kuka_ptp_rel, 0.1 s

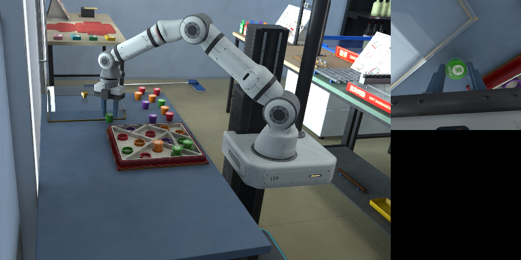R joints 124 50 72 0 58 87, -314 -548 826, 0 0 -100, 52 86 0, 37. Torso joints 415. Base. Camera 1273 -683 1478, -87 27 -40, 26 96 9

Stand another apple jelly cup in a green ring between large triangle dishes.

PTP_REL {A1 -0.30, A2 -1.24, A3 0.45, A4 0.00, A5 0.79, A6 0.30}
GRIP(30.8)
